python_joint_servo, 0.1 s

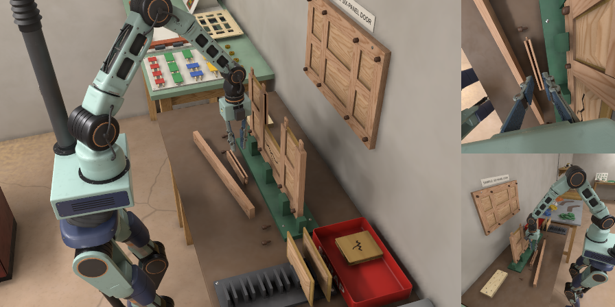R joints -34 38 -13 108 10 36 -83, 469 179 906, 1 -3 -100, 99 14 1, 24. Torso joints 409. Base. Camera 199 -1180 1953, 14 77 -62, 98 -21 -5
arm.servo_j([-0.588, 0.657, -0.229, 1.879, 0.179, 0.627, -1.449])
arm.gripper.move(0.024)
torso.move(0.409)
base.move(0.000, 0.000, 0.000)

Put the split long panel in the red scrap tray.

arm.servo_j([-0.575, 0.578, -0.258, 1.831, 0.165, 0.763, -1.455])
